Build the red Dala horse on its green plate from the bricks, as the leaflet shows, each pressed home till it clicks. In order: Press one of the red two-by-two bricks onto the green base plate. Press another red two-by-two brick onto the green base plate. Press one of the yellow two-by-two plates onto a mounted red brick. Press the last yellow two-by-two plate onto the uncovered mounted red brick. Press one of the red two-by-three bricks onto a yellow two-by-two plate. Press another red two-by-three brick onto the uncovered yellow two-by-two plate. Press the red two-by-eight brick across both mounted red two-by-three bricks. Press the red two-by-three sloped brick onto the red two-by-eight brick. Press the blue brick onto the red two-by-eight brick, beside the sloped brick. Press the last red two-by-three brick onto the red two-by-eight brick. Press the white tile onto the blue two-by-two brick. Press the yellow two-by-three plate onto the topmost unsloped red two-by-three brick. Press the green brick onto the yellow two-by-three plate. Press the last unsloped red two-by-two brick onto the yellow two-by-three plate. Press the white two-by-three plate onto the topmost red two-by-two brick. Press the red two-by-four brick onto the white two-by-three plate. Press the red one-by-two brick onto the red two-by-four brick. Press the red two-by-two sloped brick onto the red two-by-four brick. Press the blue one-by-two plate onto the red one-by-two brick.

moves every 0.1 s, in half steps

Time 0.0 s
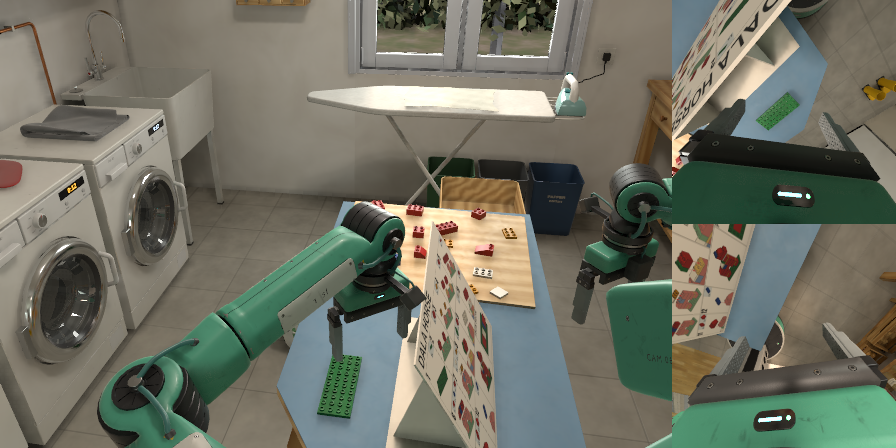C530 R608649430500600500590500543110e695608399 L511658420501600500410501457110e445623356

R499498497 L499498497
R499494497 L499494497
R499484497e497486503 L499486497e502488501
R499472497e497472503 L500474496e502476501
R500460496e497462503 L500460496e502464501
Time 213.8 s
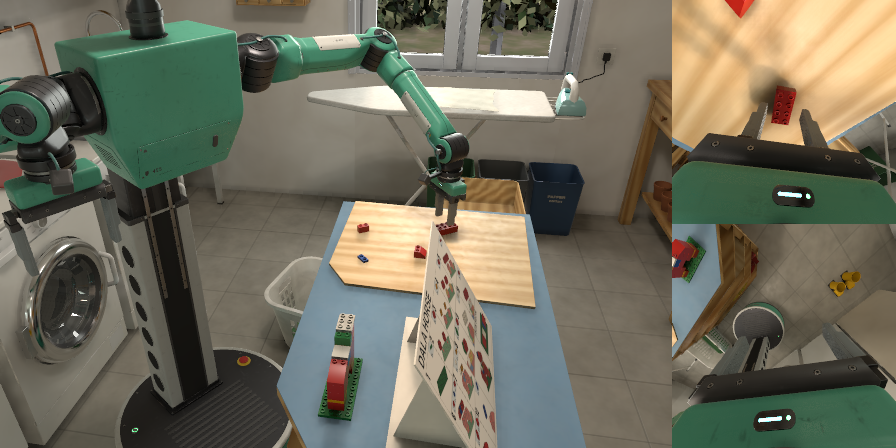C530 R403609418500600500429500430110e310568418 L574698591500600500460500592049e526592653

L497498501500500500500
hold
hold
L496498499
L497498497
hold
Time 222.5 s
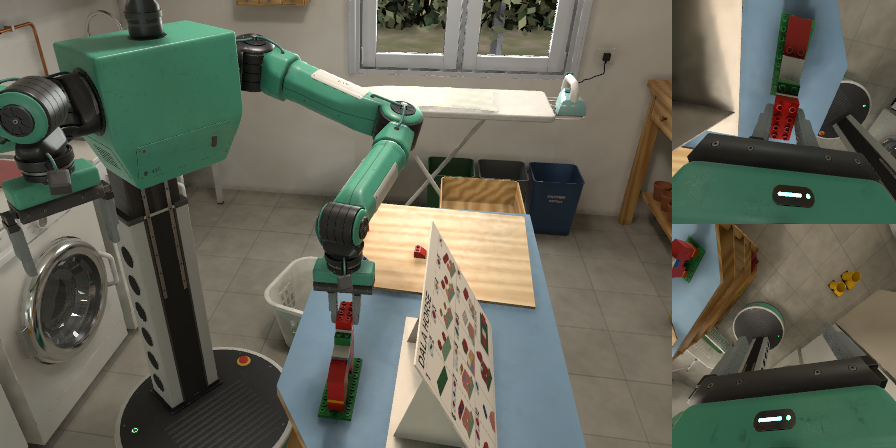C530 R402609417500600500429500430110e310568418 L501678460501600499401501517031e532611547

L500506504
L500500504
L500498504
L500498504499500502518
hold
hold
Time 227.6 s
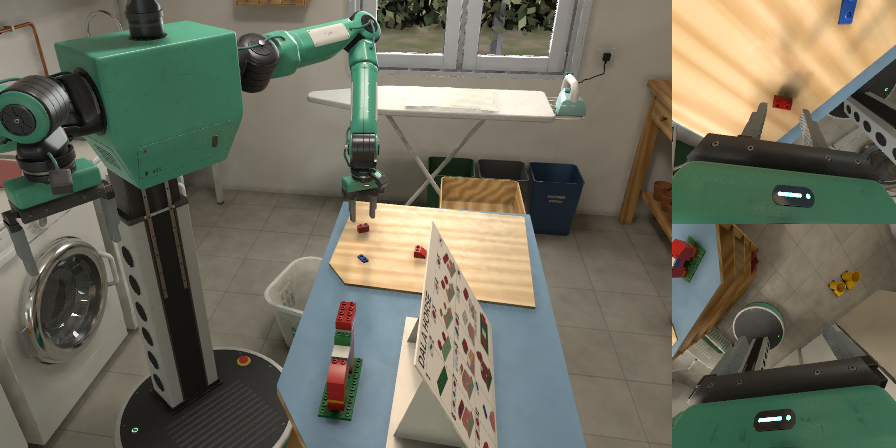C530 R402609418500600500429500430110e310568418 L516698594500600499406499465049e515583666

hold
hold
L499510502503500499500
L501522503
L501530503
L501530503
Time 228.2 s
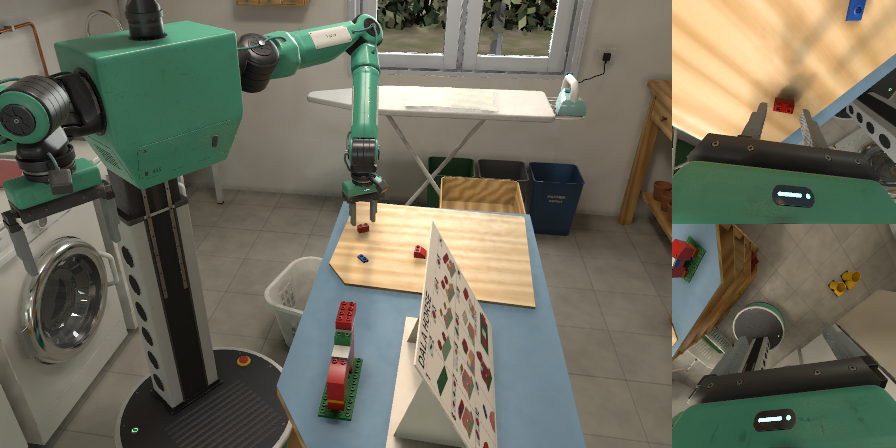C530 R402609417500600500429500430110e310568418 L516702594500600501406500465049e517585664

L499526502
L497520501
L497514501
L499508502
hold
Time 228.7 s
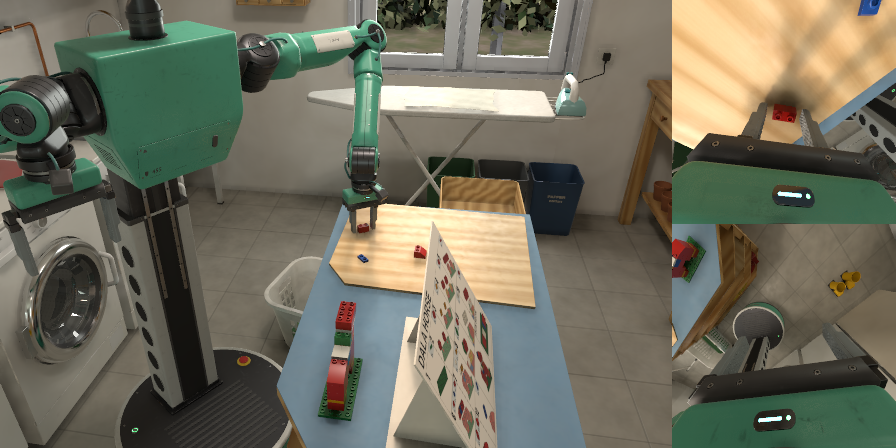C530 R402609418500600500429500430110e310568418 L516707594500600501406500466049e519588661

hold
L497498501500500500460
L497498501500500500460
L498498499500500500461
hold
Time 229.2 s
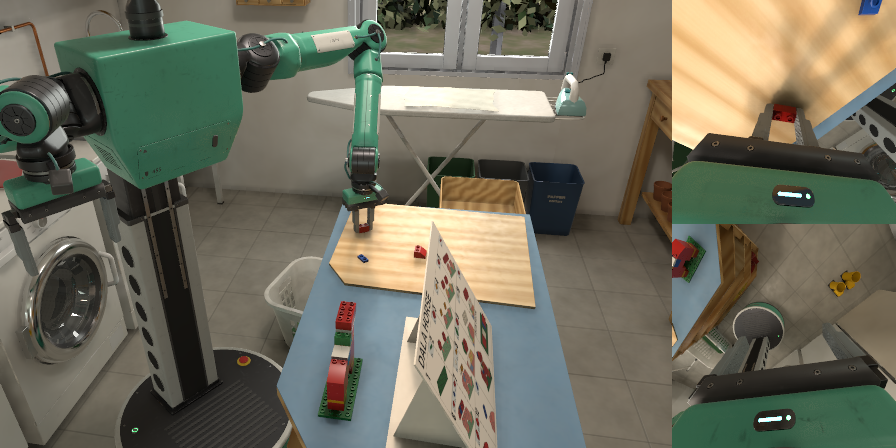C530 R402609418500600500429500430110e310568418 L516707594500600501406500465031e519588661

hold
hold
L499480502
L498460499
L497442486
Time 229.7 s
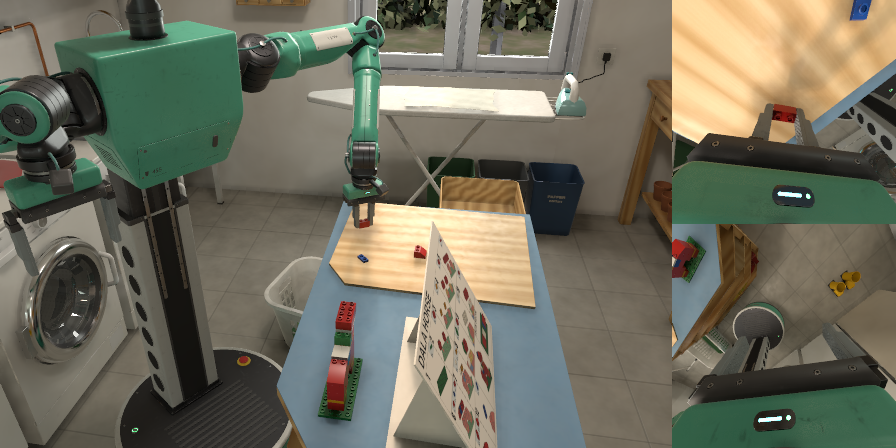C530 R402609418500600500429500430110e310568418 L516702593500600501406500465031e518586663

L494432466
L492434431500504500500
L488446401500508500500
L488460384500512500500
L487466382500514500500e568548410
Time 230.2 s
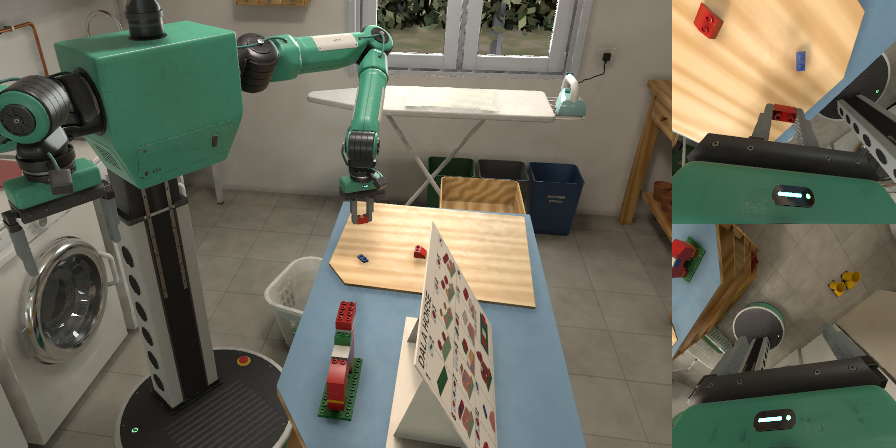C530 R402609417500600500429500430110e310568418 L514687570500600500404500472031e524591656

L487468382500514500500e567546397
L488468380499516497500e562542393
L482472382498516499500e553542383
L485468381498516499500e547532376
L487468382500518500500e540524376
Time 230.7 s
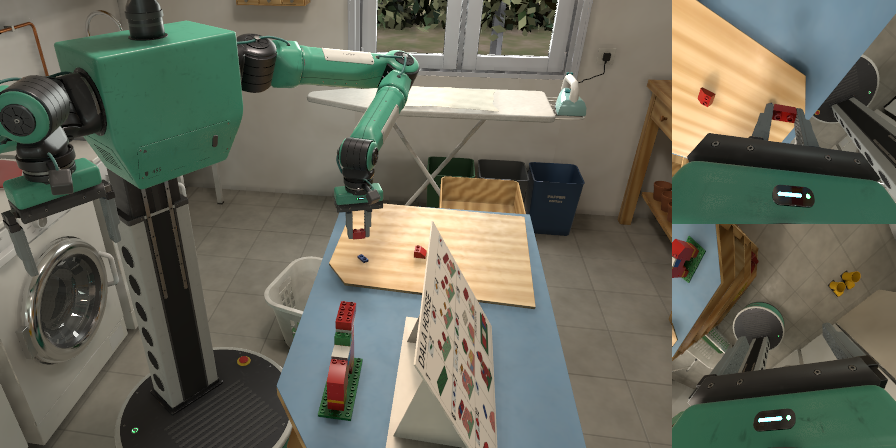C530 R402609417500600500429500430110e310568418 L510679538500600500401500486031e539602627

L488468380500518500500e532520371
L487470382498518499500e523510372
L487468382498518499500
L485468381498518499500
L485468381498516499500
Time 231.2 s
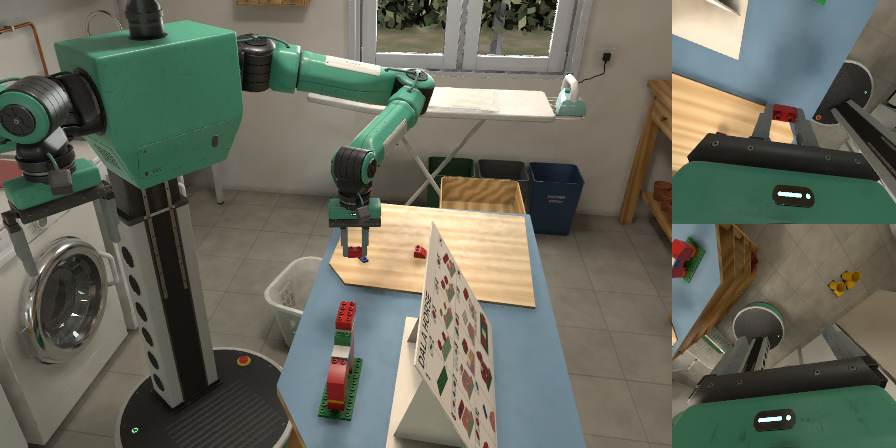C530 R402609417500600500429500430110e310568418 L507671505500600500400500503031e545605592

L487468382498516499500
L487470382498516499500
L487474382500514500500
L484480383500510500500
L483494387498508499500
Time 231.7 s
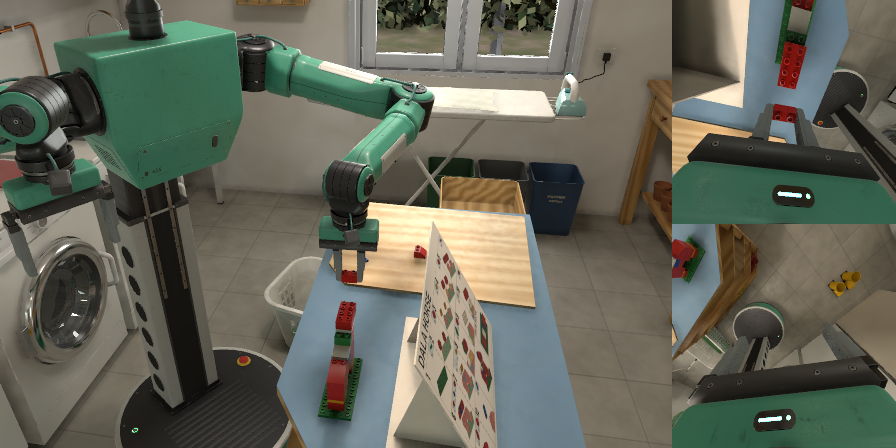C530 R402609417500600500429500430110e310568418 L503664475500600501401500515031e540604561

L483512397496506499500
L487526422
L492532448
L497528473
L499518491
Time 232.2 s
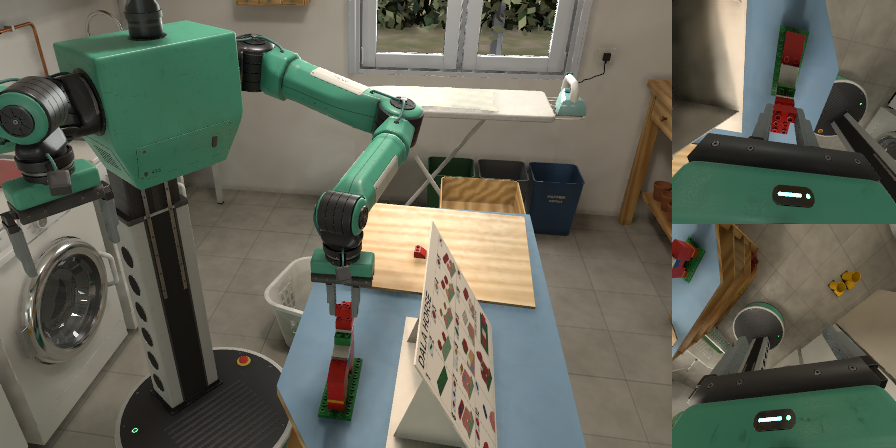C530 R402609417500600500429500430110e310568418 L500671456501600500402501517031e531607544

hold
hold
hold
hold
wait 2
L502498505
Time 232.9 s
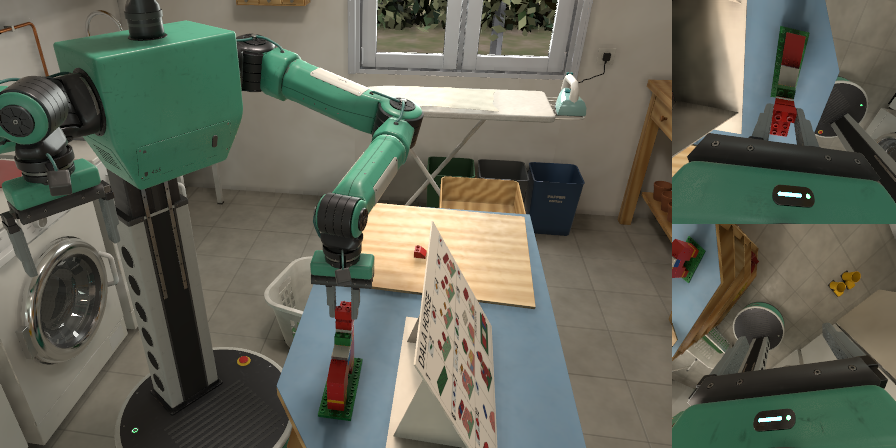C530 R402609417500600500429500430110e310568418 L500671456501600499402501517031e531607544

hold
hold
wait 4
L499500504502502501500
L498502506504502501500
L499504504
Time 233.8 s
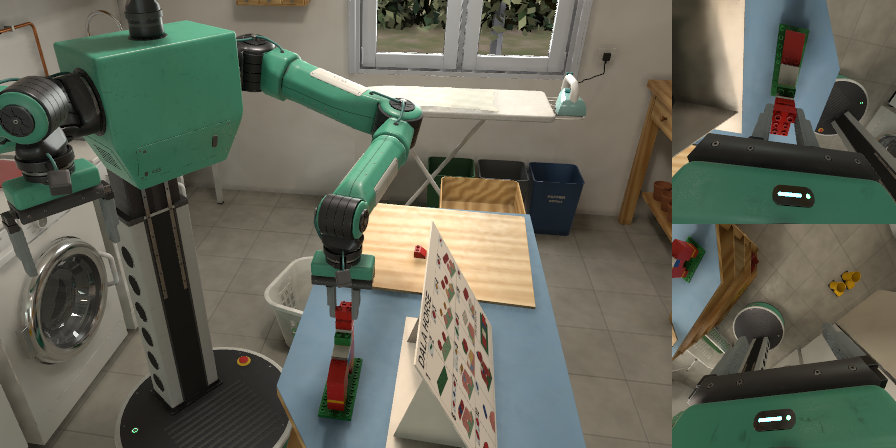C530 R402609417500600500429500430110e310568418 L500672456500600501402500518031e531607544

hold
L499502504
L500504504
L500506504
L500512504
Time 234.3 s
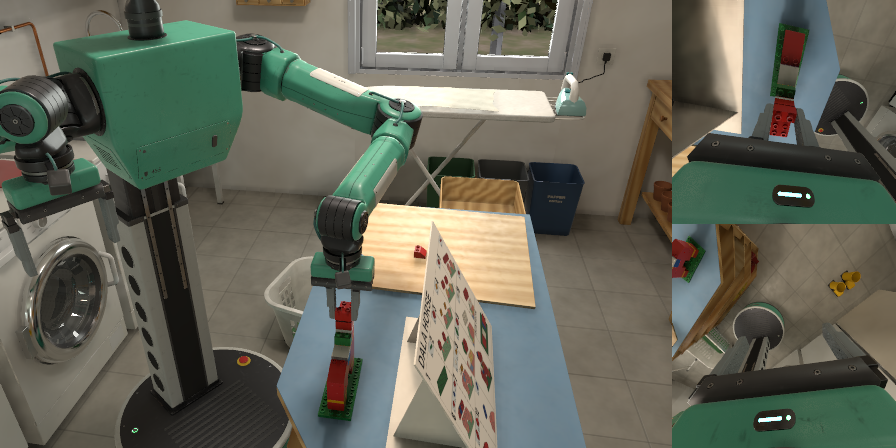C530 R402609417500600500429500430110e310568418 L500672456500600501402500518031e531608543

L500516504
L500520504
L500522504
hold
hold
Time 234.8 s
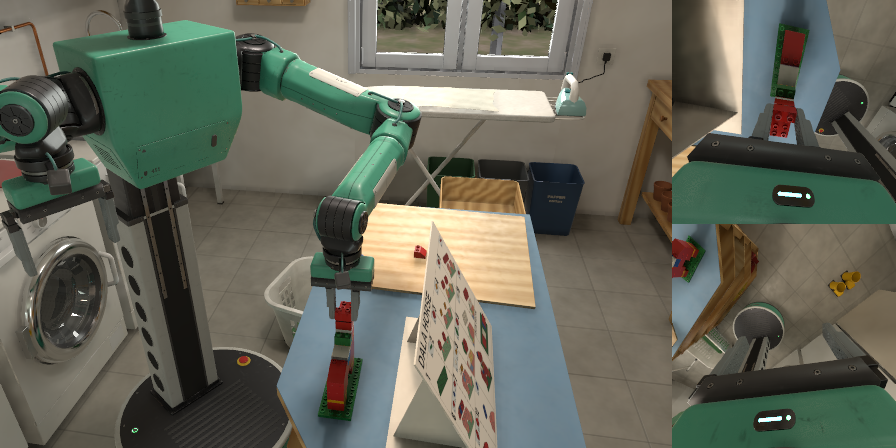C530 R402609417500600500429500430110e310568418 L500673456500600501402500518031e531608543

hold
hold
hold
L500510504
L500502504
L500498504
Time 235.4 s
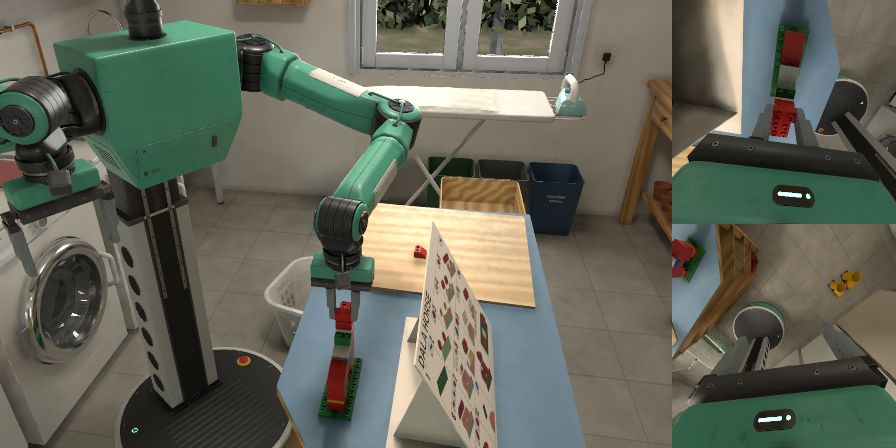C530 R402609417500600500429500430110e310568418 L500673456500600501402500518031e531608543

L500492504
hold
hold
hold
hold
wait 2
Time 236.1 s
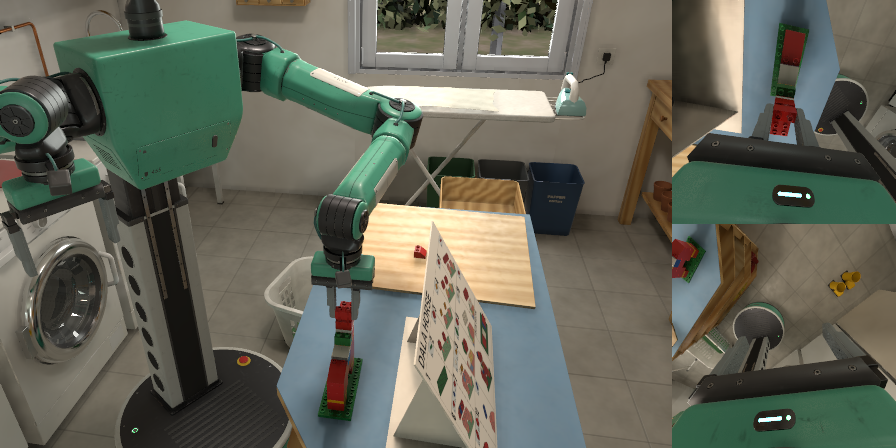C530 R402609417500600500429500430110e310568418 L500672456500600501402500518031e531608543

hold
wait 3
L500498504495498502500
L500500504490498503500
hold
L501502503
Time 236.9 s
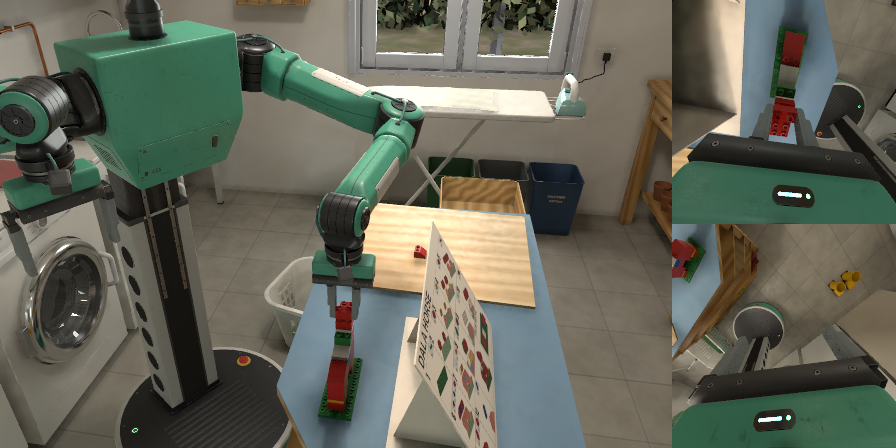C530 R402609417500600500429500430110e310568418 L500672456499600497401499517031e532608546

L499502502
L499504502
L499506502
L500510504
L500514504
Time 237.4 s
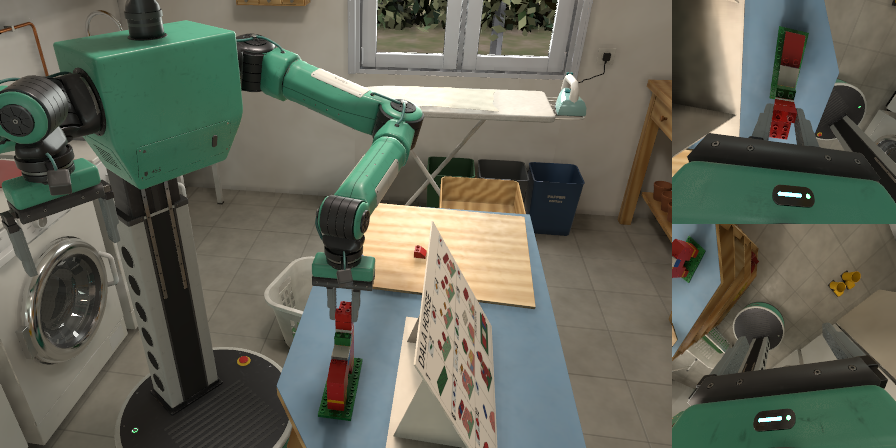C530 R402609417500600500429500430110e310568418 L500674456499600497401500517031e532609546

L500514504
L500514504
hold
hold
L500506504
L500500504
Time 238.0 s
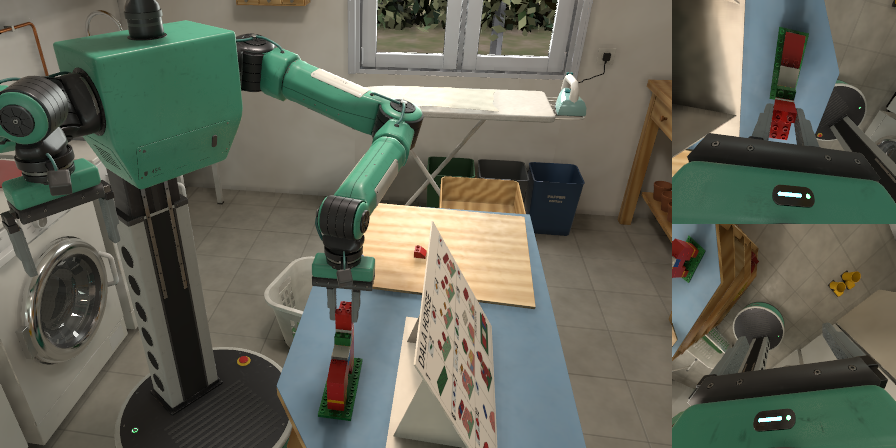C530 R402609417500600500429500430110e310568418 L500674456499600496401500517031e532609546

hold
L500498504500500500517
hold
hold
hold
L499494502
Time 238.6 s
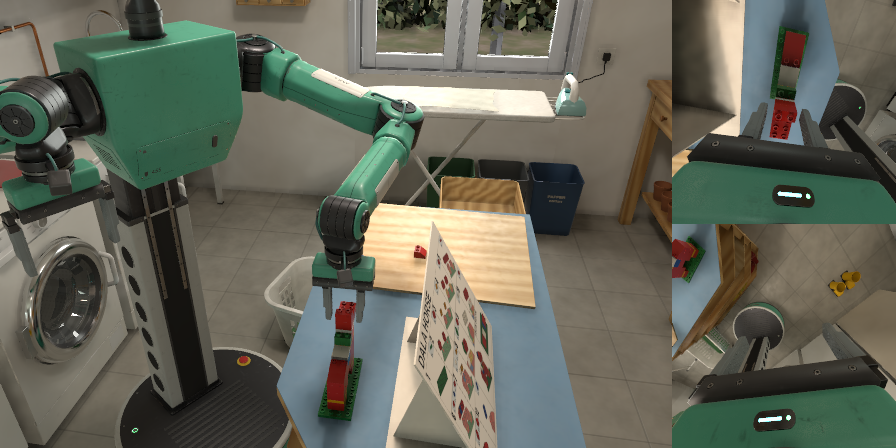C530 R402609417500600500429500430110e310568418 L500674456499600497402500517048e532609546

L499480504
L501464509
L506458536500502500500
L511464568500508500500
L518478599500520500500e539480579
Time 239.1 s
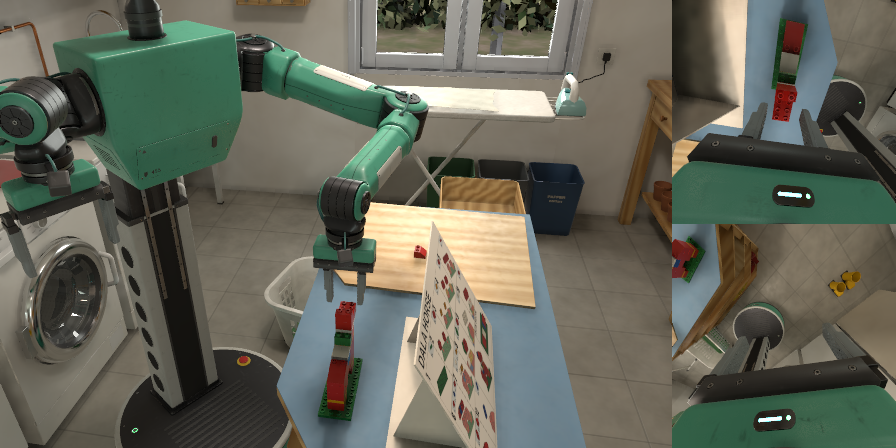C530 R402609417500600500429500430110e310568418 L501666463499600497402500520048e536605552

L524492618503534499500
L527504626503544499500
L530512625502552501500
L531516623502556501500
L533518623503560499500
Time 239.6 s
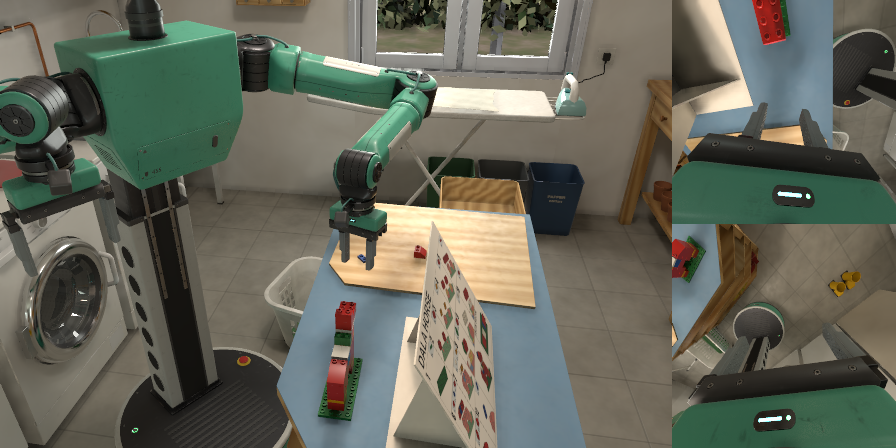C530 R402609417500600500429500430110e310568418 L509667495499600497418501558048e545602582

L538522621503564499500
L545524619503564499500
L552528612503564499500
L559532605503564499500e485482608
L565538599502564501500e480480597
